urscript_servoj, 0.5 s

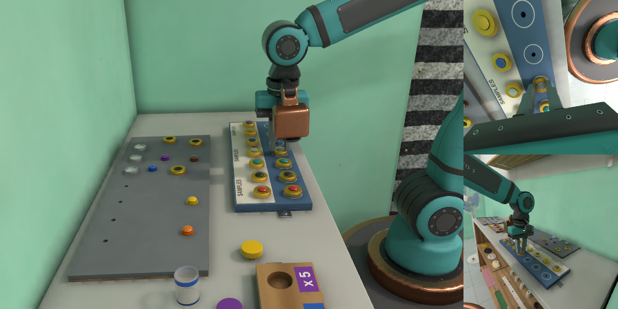R joints -12 -18 132 0 66 -89, 431 79 39, 0 0 -100, -98 -19 0, 22. Camera 401 948 414, 14 -90 -42, -99 -15 -2
servoj([-0.2108, -0.3193, 2.2990, -0.0017, 1.1577, -1.5457])
rq_move(203)

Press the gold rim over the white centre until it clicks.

servoj([-0.2192, -0.2948, 2.2253, -0.0015, 1.2101, -1.5376])
